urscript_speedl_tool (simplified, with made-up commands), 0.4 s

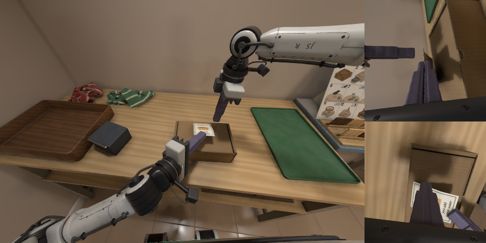R 136 338 344, -7 100 0, -6 -1 -100, 0. L 71 357 271, 59 22 77, -2 97 -26, 0. Base. Head -3 46. Camera 489, 0 72 69, 100 0 0

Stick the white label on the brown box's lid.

right: speedl(in_tool([-0.097, -0.005, 0.114, 0.00, 0.16, 0.00]), a=5)
right: rq_move(254)
left: speedl(in_tool([0.004, 0.054, -0.006, 0.00, 0.00, 0.00]), a=5)
left: rq_move(255)
set_base([0.000, 0.000, 0.000])
set_head([0.00, 0.00])
